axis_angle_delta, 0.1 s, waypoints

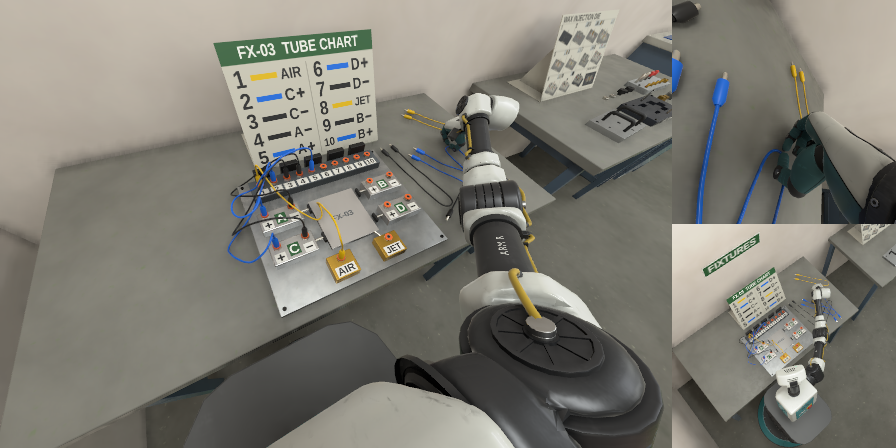R 540 -730 1, -3 -31 -95, 100 -9 0, 0, tips 18 37 104, 19 56 105, 6 43 73, -10 40 65, -21 39 58. Base. Head -27 48. Camera 142 -41 486, 46 -30 -84, -45 -89 7

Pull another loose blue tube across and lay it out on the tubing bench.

position: 0.0 0.0 -0.4; thumb: -0.1 0.1 0.3; index: 0.0 -0.2 0.3; middle: 0.0 0.0 0.1; ring: 0.0 0.0 0.0; little: 0.0 0.0 0.0
base: 0.0 -0.1 0.0
head: 0.2 0.0
